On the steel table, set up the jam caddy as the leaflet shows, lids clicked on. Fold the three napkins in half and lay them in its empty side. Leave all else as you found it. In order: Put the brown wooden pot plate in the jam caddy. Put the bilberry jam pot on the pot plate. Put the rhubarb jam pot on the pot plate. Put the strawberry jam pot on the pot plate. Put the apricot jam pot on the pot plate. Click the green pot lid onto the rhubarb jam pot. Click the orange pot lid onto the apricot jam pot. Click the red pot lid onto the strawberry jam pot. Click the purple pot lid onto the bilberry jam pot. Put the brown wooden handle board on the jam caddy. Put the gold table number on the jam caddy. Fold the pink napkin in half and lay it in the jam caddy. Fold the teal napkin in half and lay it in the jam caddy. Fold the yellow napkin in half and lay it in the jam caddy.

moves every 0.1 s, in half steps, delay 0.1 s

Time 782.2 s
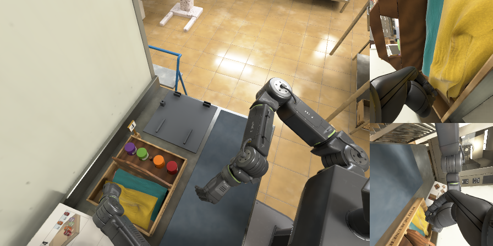C558 R509666284447581525452496412000t512537603i518544605m503541605r490542603l477543592e576635361 L417697286431573500468469410000t518463568i515461604m505463563r491467556l481467550e496651220

L560482488500498473500
L555484491499498475500i500501500
L546486491500498479500
L536490492501498484500i500501500
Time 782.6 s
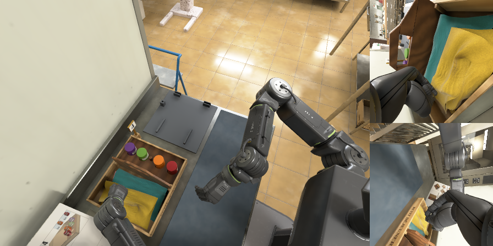C558 R509666284447581525452496412000t512537603i518544605m503541605r490542603l477543592e576635361 L426695284442582498465474410000t518463568i515461604m505463563r491467556l481467550e496648215

L527492493499498487500i500499500
L518494497
hold
hold
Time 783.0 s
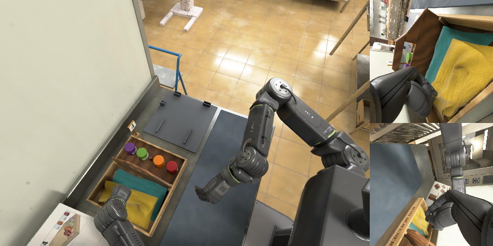C558 R509666284447581525452496412000t512537603i518544605m503541605r490542603l477543592e576635361 L430694284447585498465476410000t517463568i515462604m505463563r491467556l481467550e496648213

hold
L512500495498500499500i500499501
L522504488494498498500
L538508476488496497500
L549512468485496496500i499499500e503482468
